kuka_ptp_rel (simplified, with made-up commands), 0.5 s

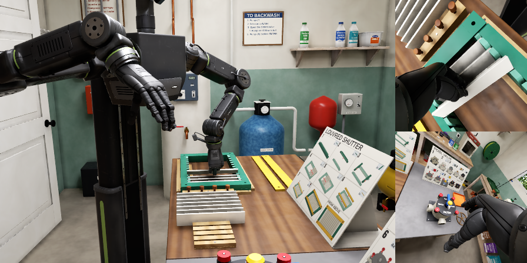R joints 121 105 -105 123 -101 71 -161, 401 -439 413, 0 0 -100, 100 0 0, 81, tips 13 -10 103, 18 89 104, 3 90 105, -11 90 102, -24 88 86. L joints 51 63 -124 130 23 -65 37, 160 271 59, -33 57 -75, -44 60 66, 0, tips 12 -32 104, 20 -44 106, 5 -45 105, -9 -36 47, -18 -35 42. Torso joints 901. Base. Camera 820 -969 539, -49 84 -21, 86 50 -2

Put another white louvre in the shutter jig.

R: PTP_REL {A1 -0.04, A2 -0.22, A3 -0.11, A4 -0.17, A5 -0.03, A6 -0.11, A7 0.06}
L: PTP_REL {A1 -0.72, A2 1.32, A3 -0.19, A4 -1.73, A5 -0.19, A6 2.97, A7 -0.60}
